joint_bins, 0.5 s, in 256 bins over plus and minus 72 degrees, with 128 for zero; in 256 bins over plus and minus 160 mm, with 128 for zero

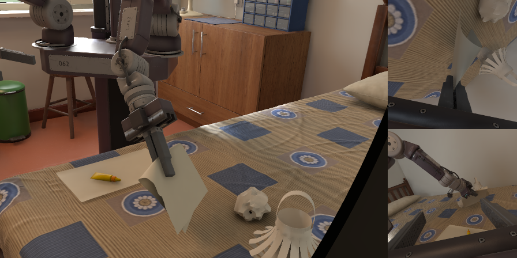R joints 28 53 103 71 94 29, 436 -111 877, 15 99 -7, 98 -16 -11, 110. L joints 1 55 94 -111 28 82, 626 309 732, 59 44 -68, 12 78 62, 2. Torso joints 501. Camera 1282 425 1112, -92 -9 -39, -12 99 4

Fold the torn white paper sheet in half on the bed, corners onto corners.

128 128 128 128 128 128 255 122 137 136 99 142 152 12 128
